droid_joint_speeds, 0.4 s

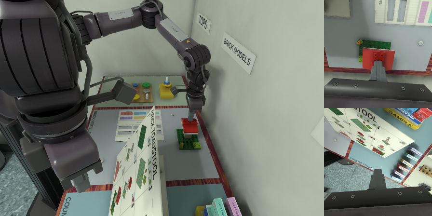R joints 144 25 -134 90 -76 47 76, 515 -200 361, 0 0 -100, 91 -42 0, 0. L joints 108 48 -126 83 -69 15 -26, 538 341 117, 0 0 -100, -50 87 0, 0. Torso joints 717. Base. Camera 699 -300 642, -34 73 -59, 89 45 4

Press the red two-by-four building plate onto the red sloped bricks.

[0.00, 0.00, 0.00, -0.01, 0.00, 0.00, 0.00, 0.99, -0.04, 0.00, 0.00, -0.01, 0.03, -0.02, 0.00, 0.99, 0.000, 0.000, 0.000, 0.000]
